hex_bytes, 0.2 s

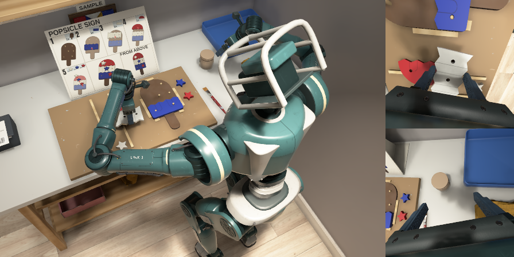R 196 997 1127, -33 87 37, 75 0 66, 110. L -211 1080 812, -1 100 0, 31 0 -95, 66. Base. Camera 1158, 3 82 57, 100 -4 0

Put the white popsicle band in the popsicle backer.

800800800800800800000A336BD80480380E7A37C8800800800
